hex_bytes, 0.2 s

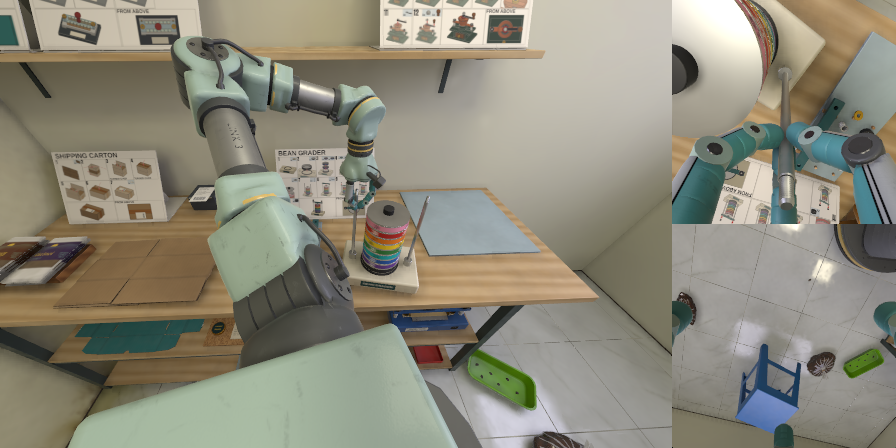R 393 324 -509, 1 100 0, 15 0 99, 140, tips 0 -79 146, 67 39 146, -68 39 147. L 56 368 511, 0 100 0, -57 0 -82, 4, tips 0 11 146, 7 -5 146, -9 -5 146. Base. Head 74 41. Camera 645, 0 66 75, 100 0 0

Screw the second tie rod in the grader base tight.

8008008008008008000498008008008008008008008008007FD7F88008047FF615FFF8008EC8938EC7248D96F17598CF800800800800800
